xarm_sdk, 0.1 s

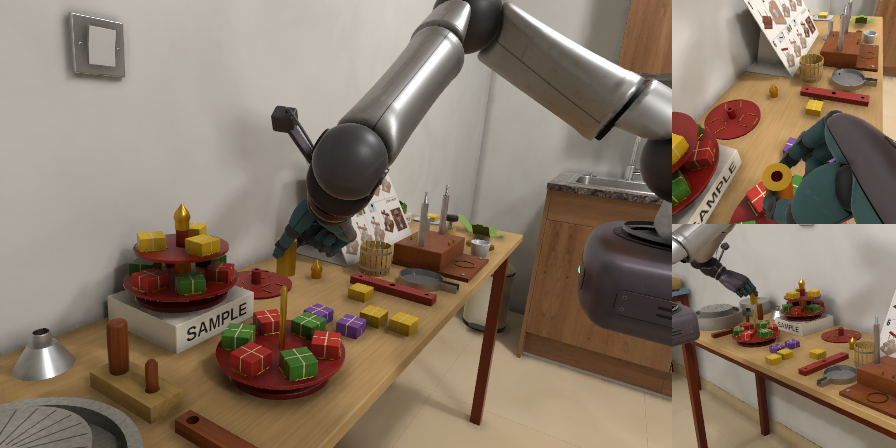R 522 218 196, 64 4 -76, 7 -100 1, 12, tips 15 28 124, 15 64 125, 6 45 63, -10 43 55, -22 42 50. Base. Camera 136 725 395, 50 -83 -25, -84 -53 7
arm.set_servo_cartesian([522.0, 218.3, 195.6, 179.6, -40.1, 4.1])
arm.set_gripper_position(105)
arm.move_thumb(15.4, 27.6, 124.5)
arm.move_index(15.2, 64.4, 125.5)
arm.move_middle(6.3, 44.5, 63.1)
arm.move_ring(-9.8, 43.1, 55.5)
arm.move_little(-21.9, 41.9, 50.4)
base.move(0.0, 0.0, 0.0)

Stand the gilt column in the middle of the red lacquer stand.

arm.set_servo_cartesian([519.8, 223.6, 184.1, 179.7, -40.0, 4.0])
arm.set_gripper_position(0)
arm.move_thumb(15.5, 36.9, 122.0)
arm.move_index(16.7, 55.6, 123.5)
arm.move_middle(6.3, 44.6, 63.0)
arm.move_ring(-10.0, 43.3, 55.3)
arm.move_little(-21.5, 41.9, 50.3)
base.move(-0.1, 0.1, 0.0)
